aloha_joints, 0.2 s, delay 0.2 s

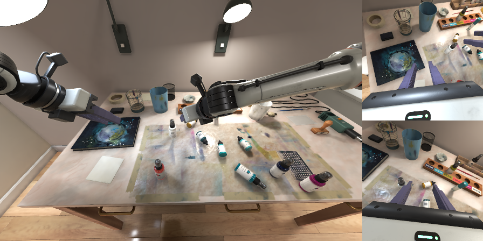R joints 117 27 -119 115 57 -55 -98, 555 -59 123, 67 17 -73, 32 -94 8, 70. L joints 71 66 -51 123 81 -84 -135, 482 237 172, 48 -24 -85, -19 -97 17, 40. Torso joints 263. Base. Head -2 42. Camera 154 -3 459, 74 -2 -67, -3 -100 0
[1.242, 1.149, -0.885, 2.150, 1.410, -1.462, -2.353, 0.32, 2.039, 0.479, -2.083, 2.010, 1.003, -0.968, -1.705, 0.55, 0.263, 0.000, 0.000, 0.000, -0.034, 0.732]

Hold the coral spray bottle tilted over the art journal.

[1.243, 1.148, -0.885, 2.150, 1.409, -1.463, -2.352, 0.32, 2.108, 0.501, -2.022, 2.177, 1.168, -0.869, -1.914, 0.55, 0.263, 0.000, 0.000, 0.000, -0.032, 0.731]
